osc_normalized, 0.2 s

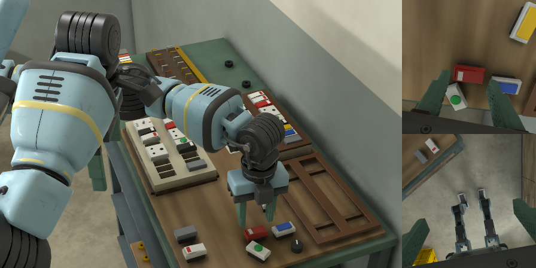R 428 -62 359, 0 0 -100, 0 -100 0, 110. L 672 99 75, 0 -1 -100, 94 33 -1, 49. Base. Camera 628 -751 934, -6 79 -60, 100 6 -2

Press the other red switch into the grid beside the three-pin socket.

[0.000, 0.000, 0.000, 0.000, 0.000, 0.000, -1.00, 0.015, -0.016, -0.001, -0.001, 0.009, 0.046, 0.11, 0.000, 0.000, 0.000]
